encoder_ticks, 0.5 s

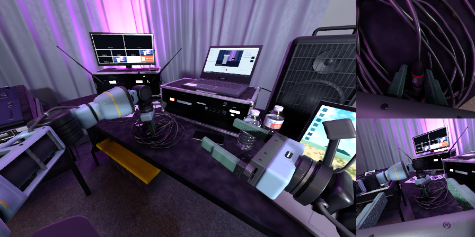R joints 82 9 -36 120 -121 48 -3, 494 96 236, 27 96 8, 96 -28 0, 110. L joints 122 56 -76 65 92 -91 -44, 627 466 20, 7 -16 -98, -80 -60 4, 31. Torso joints 221. Head 34 28. Camera 245 51 396, 73 50 -48, 56 -83 0
2985,2147,1642,3418,674,2597,2015,110,3435,2689,1183,2789,3093,1011,1544,31,221,2439,2372

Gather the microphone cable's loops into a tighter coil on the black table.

2985,2147,1642,3418,674,2597,2015,110,3463,2689,1195,2782,3092,974,1541,31,221,2437,2372
